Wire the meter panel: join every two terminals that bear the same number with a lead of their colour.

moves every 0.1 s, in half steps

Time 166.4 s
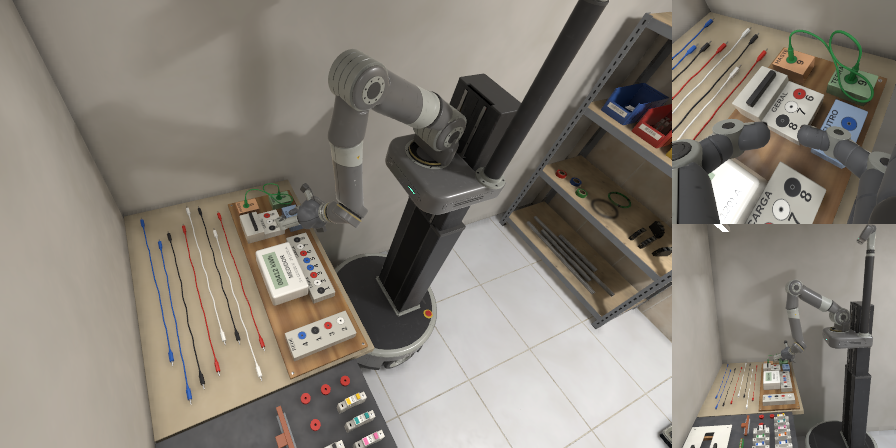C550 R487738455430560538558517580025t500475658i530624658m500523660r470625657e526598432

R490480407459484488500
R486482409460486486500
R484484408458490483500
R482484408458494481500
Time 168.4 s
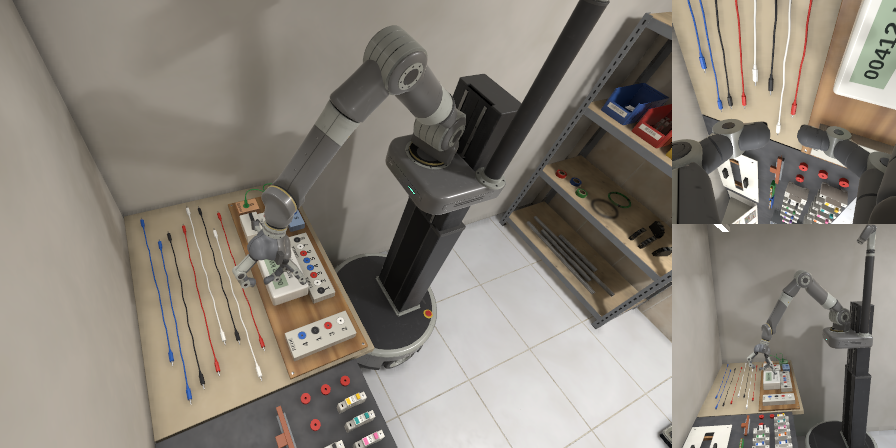C550 R475728382479592467583535544025t500475658i530624658m500523660r470625657e542584428

R487496455491508478500
R485494429489512468500
R477494411488516458500
R476496409491518452500
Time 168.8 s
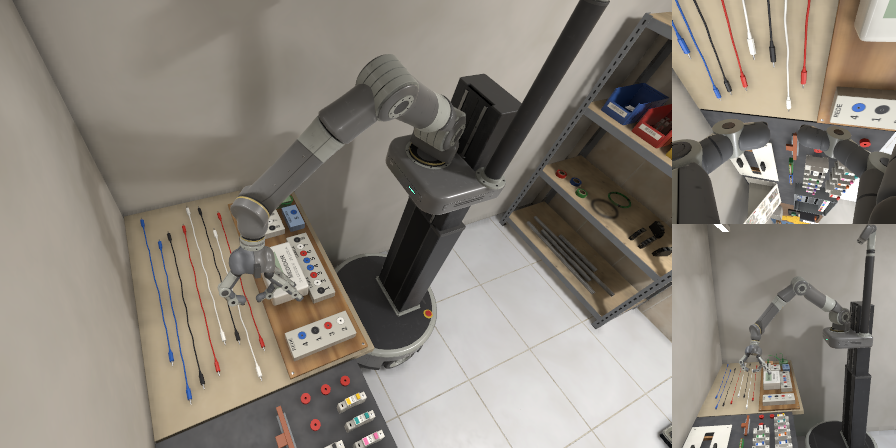C550 R471726365502592460594512532025t500475658i530624658m500523660r470625657e539594420

R478498418493516452500
R482500430496514459500
R487502443499512469500
R489506456499506484500
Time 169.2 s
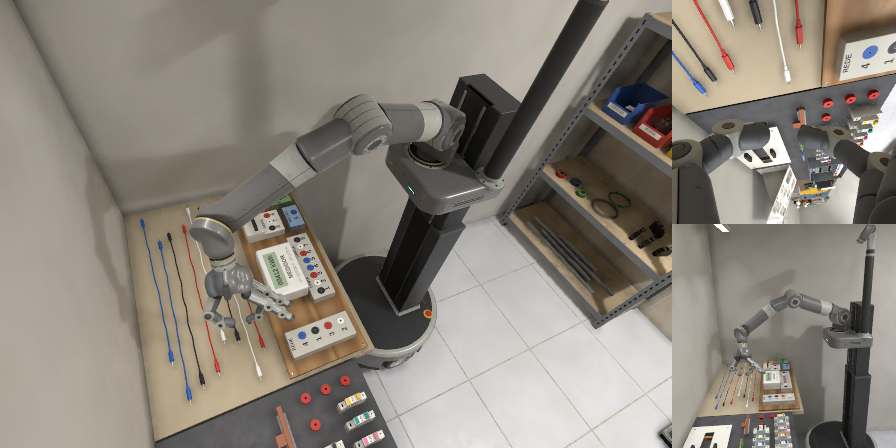C550 R468726350523588459596485522025t500475658i530624658m500523660r470625657e530613414

R495506469497502493500
R498502486
hold
hold
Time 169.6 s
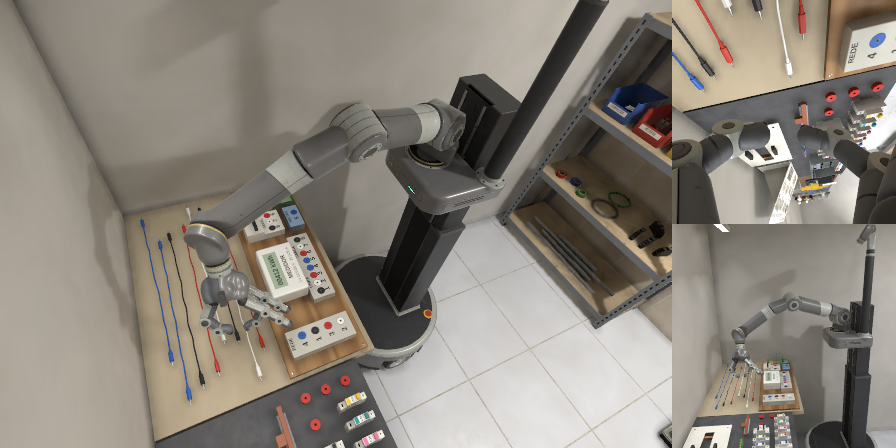C550 R467727347524587457596484522025t500475658i530624658m500523660r470625657e528618413

hold
B504500500
B515500500
B530500500
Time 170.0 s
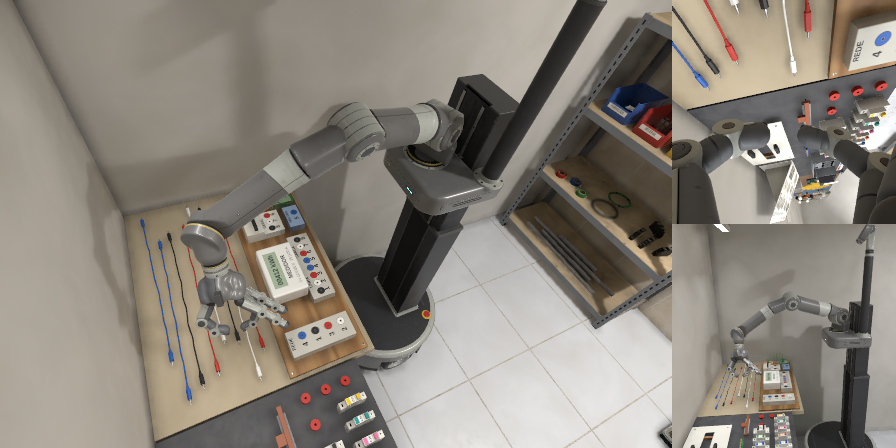C550 R465726346524587457596485522025t500475658i530624658m500523660r470625657e525617412

B538500500
B536500500
B523500500
hold
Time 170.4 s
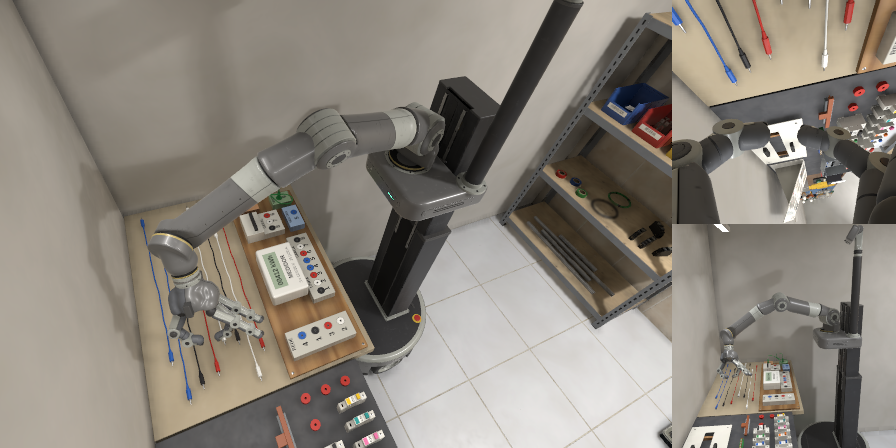C550 R451727339524587457596484522025t500475658i530624658m500523660r470625657e512617406

hold
hold
hold
hold
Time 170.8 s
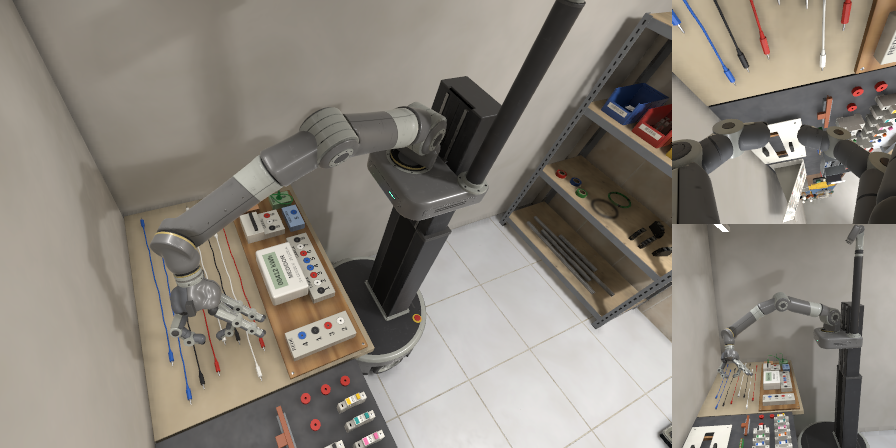C550 R452727340524587457596484522025t500475658i530624658m500523660r470625657e513617406

hold
hold
hold
hold
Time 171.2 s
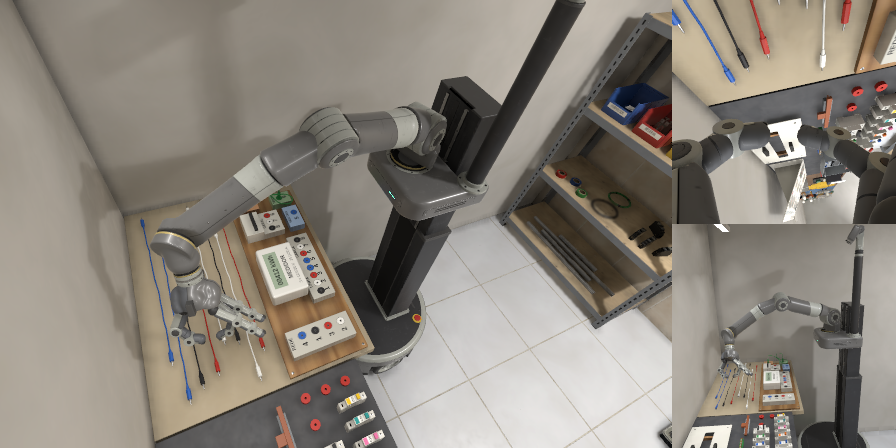C550 R452727340524587457596484522025t500475658i530624658m500523660r470625657e513617406

R494516497
R490534496
R490556496
R492568497
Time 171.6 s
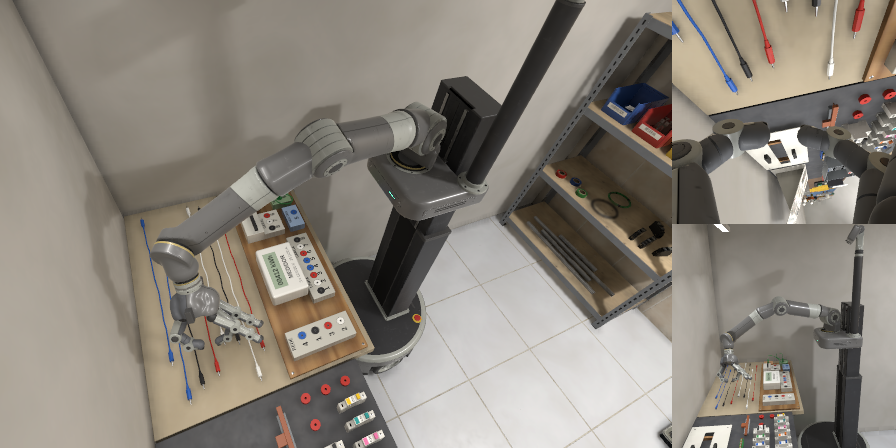C550 R450734339524587458596484522025t500475658i530624658m500523660r470625657e510624406

R496580499
R498586500
R498580500
R498566500
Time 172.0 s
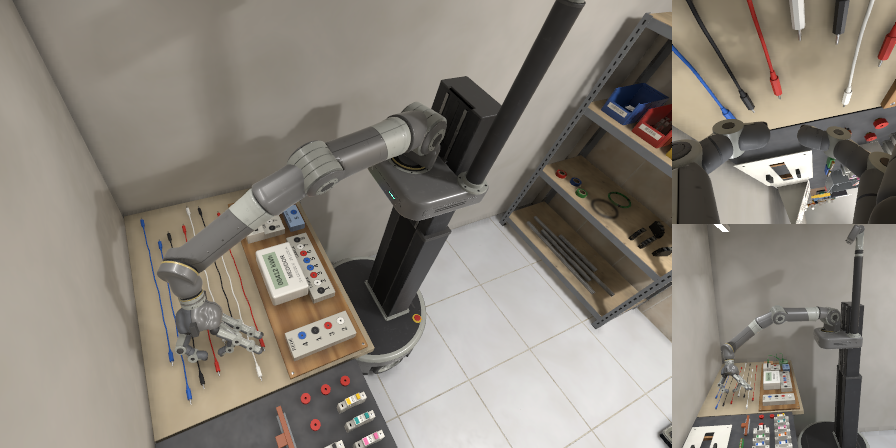C550 R449754339525587458596484522025t500475658i530624658m500523660r470625657e507638406

R500550500
R500536500
R500516500
R500504502
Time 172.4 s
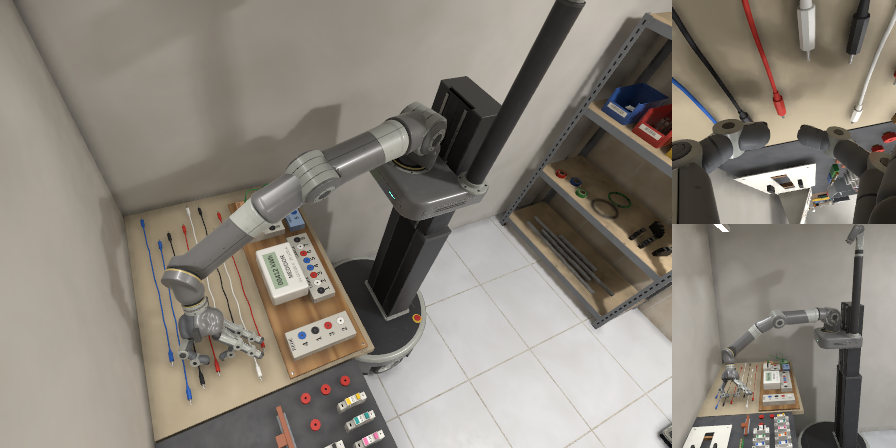C550 R449761339524587457596484522025t500475658i530624658m500523660r470625657e506645406

hold
R500500500
R500502500
R502514500
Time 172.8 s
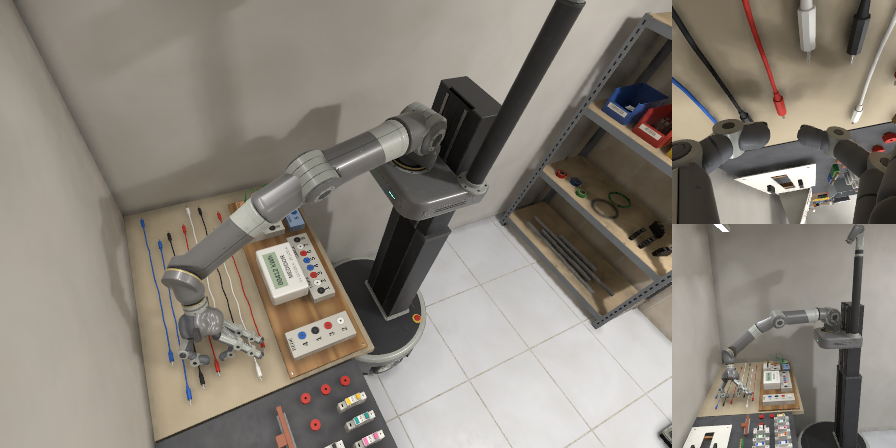C550 R449761339524587457596484522025t500475658i530624658m500523660r470625657e506645406

R502528500
R500532500500502502500
R500530500
R502524500500500500500
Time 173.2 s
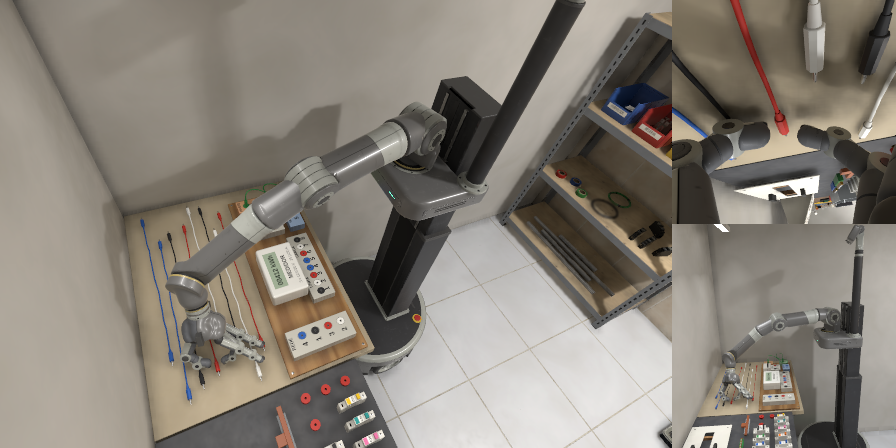C550 R450768339523587457597485521025t500475658i530624658m500523660r470625657e505650406

R500518502
R500510502
hold
Rt500500501
hold
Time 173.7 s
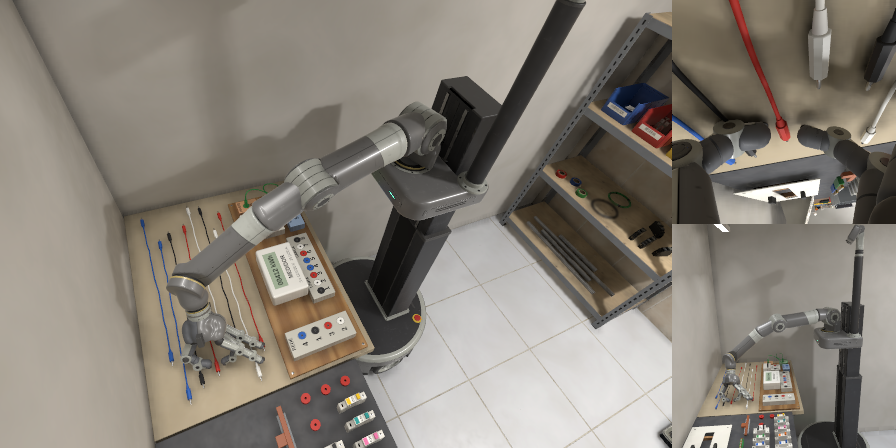C550 R450769339523587457597485521024t500475657i530624658m500523660r470625657e505652406

Rt500504501m500496500
Rt500505500m500495500
hold
Rt500504500m500495500
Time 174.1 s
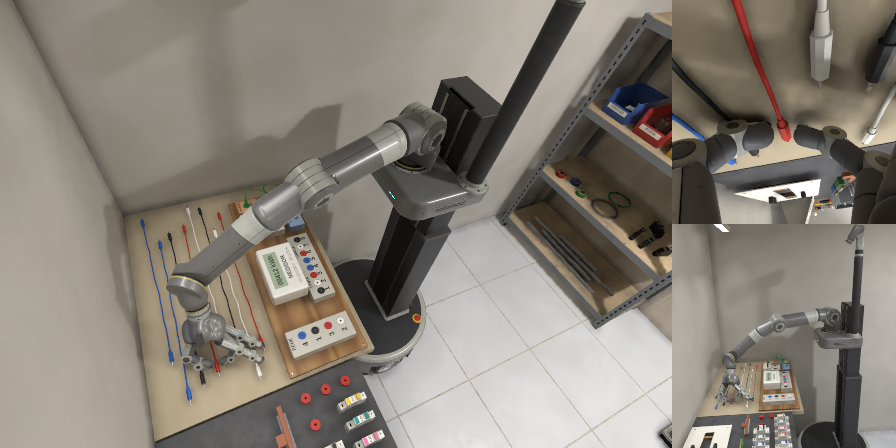C550 R449769339523587457597485521017t500479658i530624658m500519660r470625657e505652406

Rm500495500
Rt500503500m500495500
Rt500504500m500495500
Rt500504500m500495500
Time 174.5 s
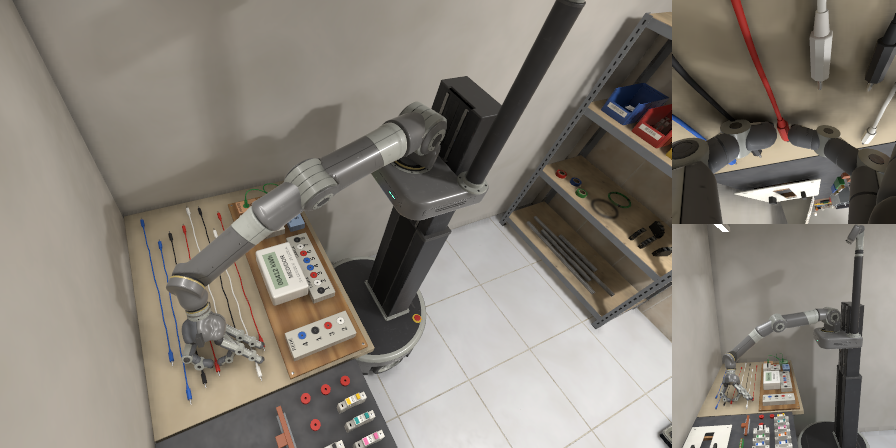C550 R449769339523587457597485521010t500481658i530624658m500514660r470625657e505652407

Rt500504500m500495500
Rt500499500m500499500
Rt500503498i500499500m500495497r500498502
R502504500t500507496i500496503m500490494r500493506
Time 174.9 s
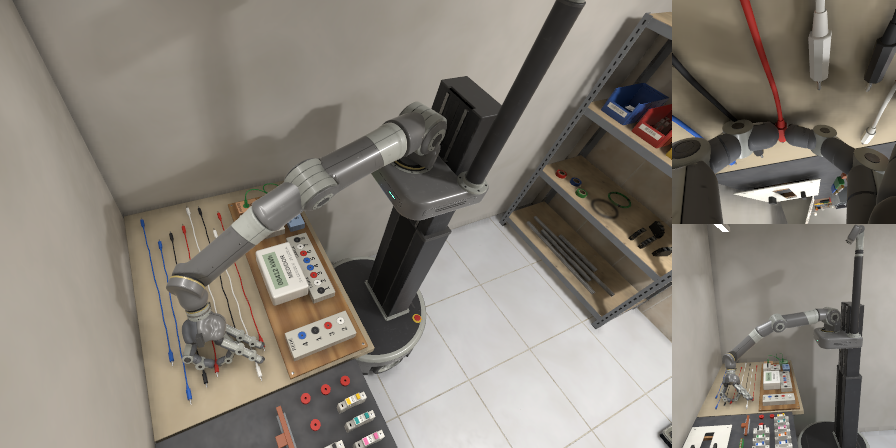C550 R449769339523587457597485521005t500483658i530623659m500511660r470624657e505652407

Rt500509495i500493506m500486492r500493506
Ri500493506r500492506
Ri500493505r500492506
Ri500493505r500492506
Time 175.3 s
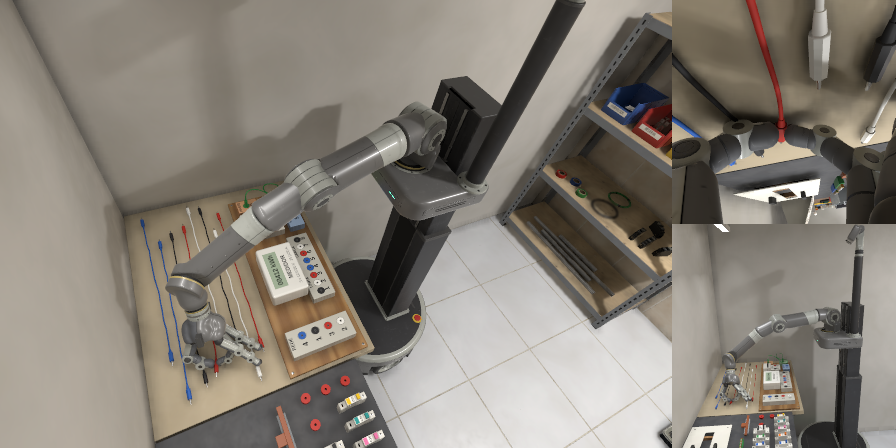C550 R449769339524587457596484521004t500483658i530616664m500510660r470615665e505653407

Rt500509495i500493505r500492505
Ri500492506r500492505
R500504500r500492505
R500500500i500493505r500492505
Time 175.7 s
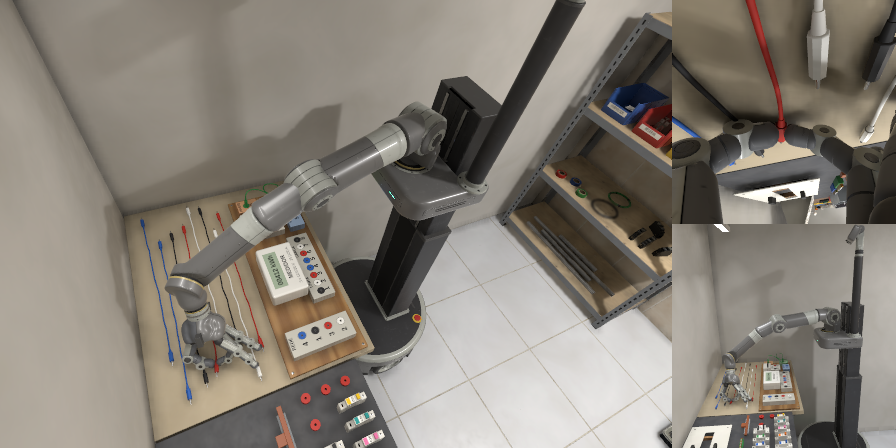C550 R450769339524587458596484521004t500483658i530614666m500510660r470605671e505653407

R500496500r500492504
R500490500
R500484500
R500480498t500508496m500488493r500497501
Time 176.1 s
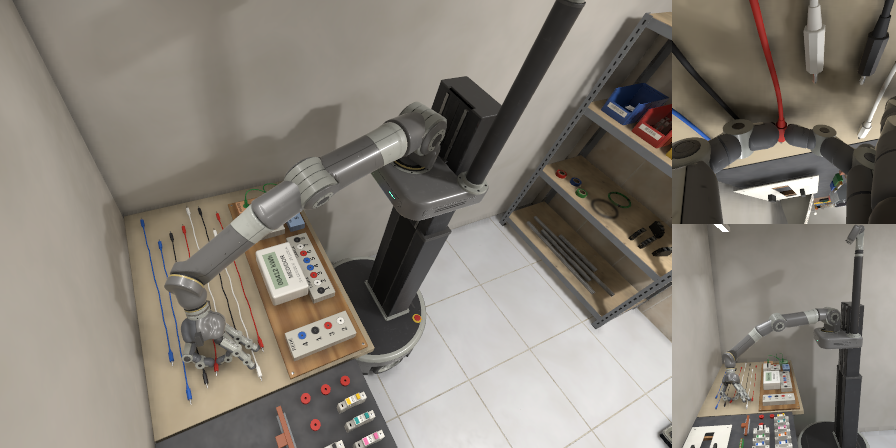C550 R450767339524587457596484521004t500483658i530607671m500510660r470597675e505650406

R500480500t500506498m500492496r500497501
R500486500t500505498m500493497
Rm500493496
R500500500
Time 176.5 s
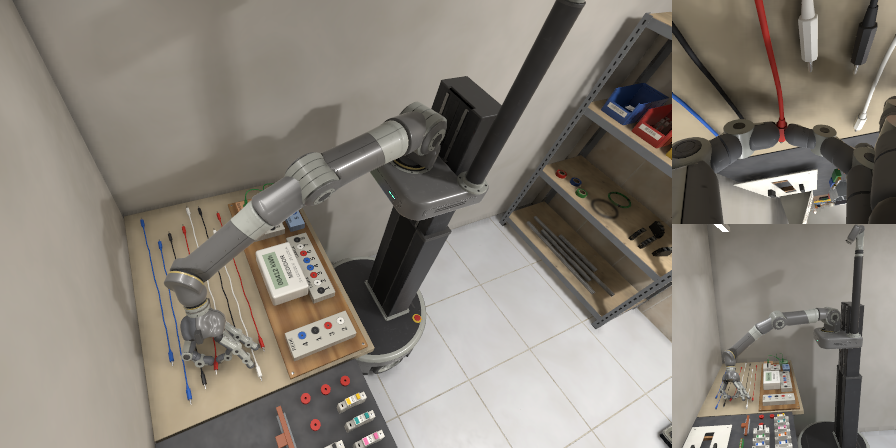C550 R450764339523587457597485521004t500483658i530607671m500511661r470594676e506647406

hold
hold
hold
hold
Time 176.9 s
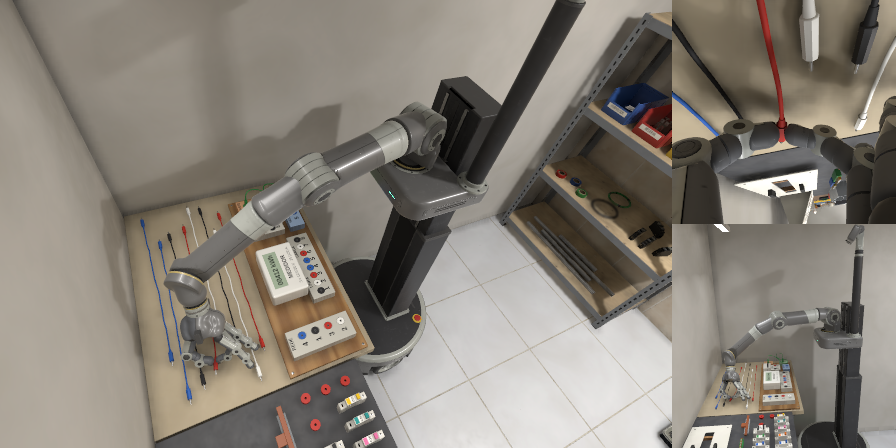C550 R450764339523587457597485521004t500483658i530607671m500511661r470594676e506647406

hold
hold
R501478504t500505497m500491495r500502499
R502456512t500508495i500502498m500487492r500503499
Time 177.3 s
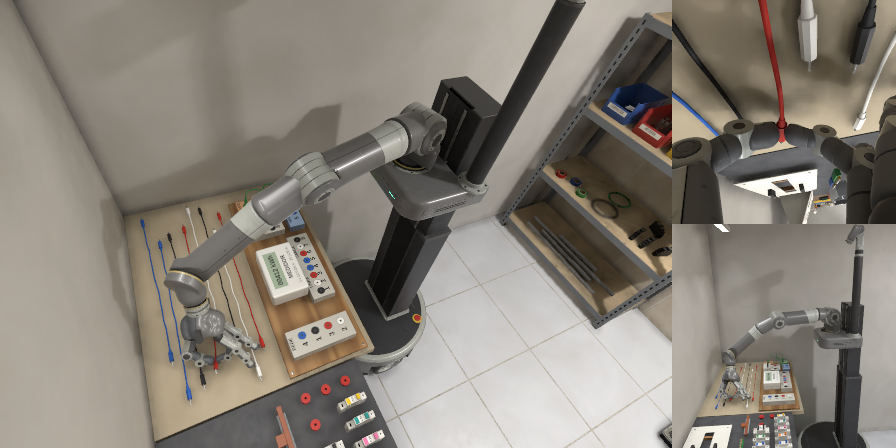C550 R450764339523587457596484521004t500483658i530607671m500511661r470594676e506645406

R505442533501496506500t500509495m500485491r500502499
R508440554504490511500i500502498m500486492r500499500
R511442573504486513500t500510494m500485490
R512450589505484517500t500511493m500482488
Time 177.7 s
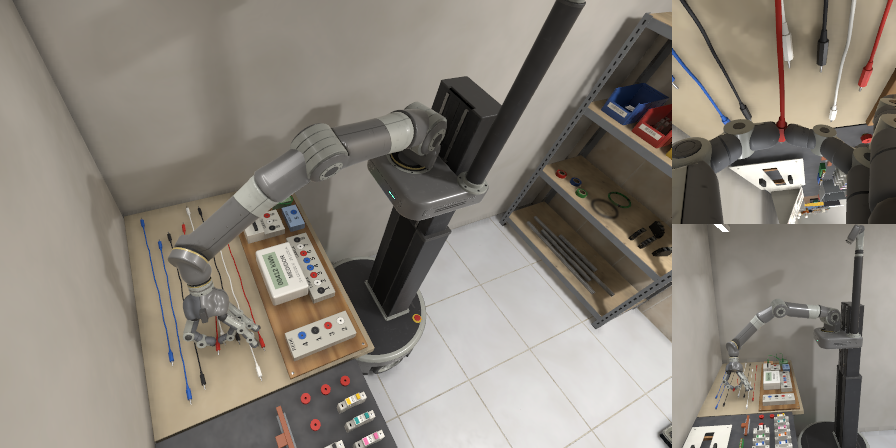C550 R451750350519589460596492527004t500483659i530602674m500511661r470595676e508625407

R513460599507484519500t500513492m500480486
R513466601509484518500t500515491m500477485
R515472601511482518500t500516489m500475482
R514478603513482520500t500518488m500473480
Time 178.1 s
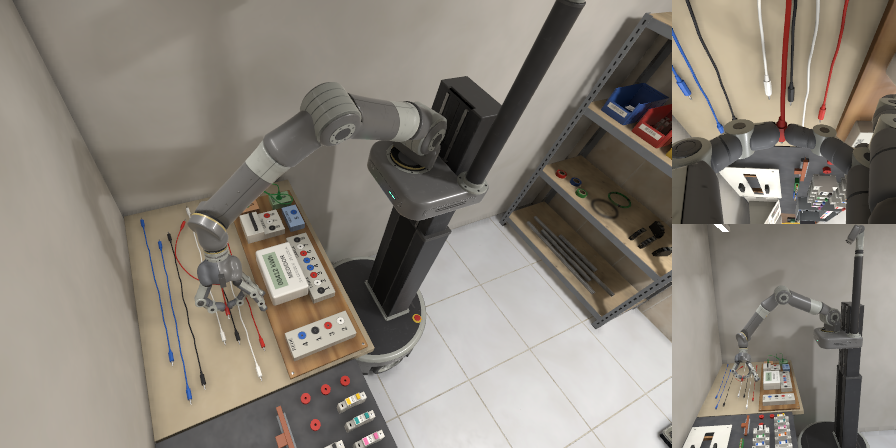C550 R454743370511593465593503537004t500484659i530602674m500511661r470595676e513605413

R514482603515484521500i500506496
R514482603515486521500
R515486601517486521500
R514490603521486523500
